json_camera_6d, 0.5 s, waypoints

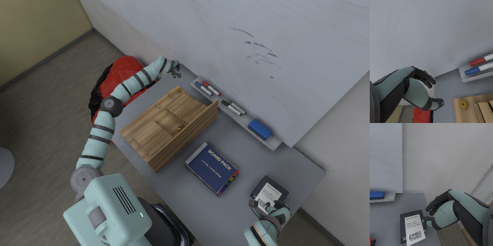R 305 282 772, 3 -5 100, 100 -9 -3, 13, tips 12 26 104, 18 52 105, 3 52 105. L -49 -270 1196, 9 41 91, -28 89 -37, 35, tips 13 -15 105, 20 -63 105, 6 -63 105. Base. Camera 1872, -8 -45 -89
{"right": {"position": [0.305, 0.282, 0.772], "rotation": [-0.094, -0.994, -0.052, 0.995, -0.092, -0.035], "gripper": 0.013, "thumb": [0.012, 0.026, 0.104], "index": [0.018, 0.052, 0.105], "middle": [0.003, 0.052, 0.105]}, "left": {"position": [-0.049, -0.270, 1.196], "rotation": [0.957, 0.217, -0.190, -0.275, 0.886, -0.374], "gripper": 0.035, "thumb": [0.013, -0.015, 0.105], "index": [0.020, -0.063, 0.105], "middle": [0.006, -0.063, 0.105]}, "base": [0.000, 0.000, 0.000]}

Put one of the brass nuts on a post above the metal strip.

{"right": {"position": [0.305, 0.282, 0.772], "rotation": [-0.094, -0.994, -0.052, 0.995, -0.092, -0.035], "gripper": 0.013, "thumb": [0.013, 0.027, 0.104], "index": [0.018, 0.053, 0.105], "middle": [0.003, 0.052, 0.105]}, "left": {"position": [-0.036, -0.200, 1.339], "rotation": [0.957, 0.217, -0.191, -0.276, 0.885, -0.374], "gripper": 0.035, "thumb": [0.013, -0.016, 0.105], "index": [0.020, -0.062, 0.105], "middle": [0.006, -0.063, 0.105]}, "base": [0.000, 0.000, 0.000]}
